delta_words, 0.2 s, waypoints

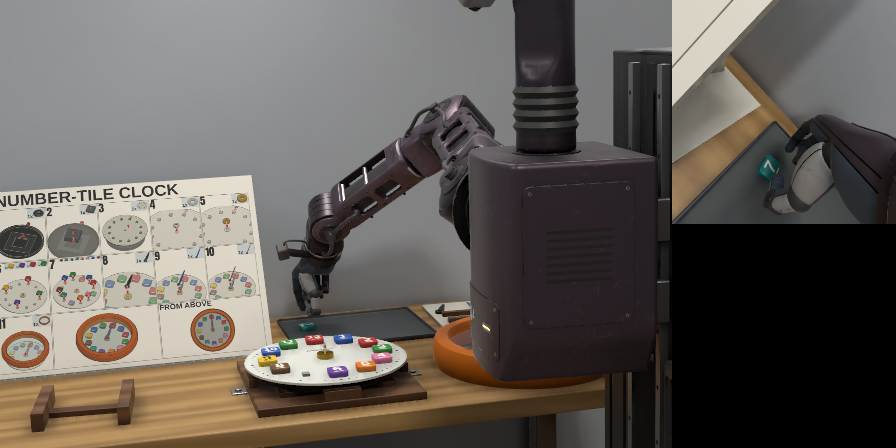R -67 467 1811, 0 100 0, -34 0 94, 18, tips 14 18 90, 14 61 91, 6 36 62, -9 34 55, -18 33 50. Base. Camera 1276, -1 17 99, 100 4 0

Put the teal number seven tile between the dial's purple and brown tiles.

R left 1 down 6 near 1 tipaway 0t500500500m500500499r500500499l500500500 B500500500
